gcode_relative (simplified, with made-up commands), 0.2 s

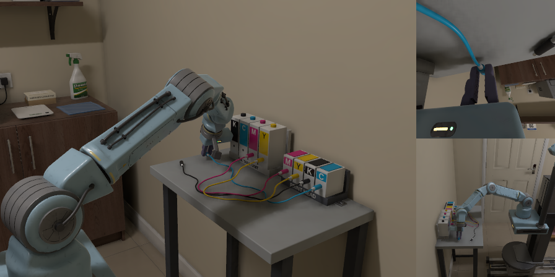R 664 386 30, 6 46 -88, -99 11 -1, 11. Camera -62 -721 525, 53 79 -32, 83 -55 0

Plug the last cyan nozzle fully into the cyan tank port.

G91 G1 X1.4 Y-6.6 Z11.2 A0.1 B0.0 C-6.9 S0.3
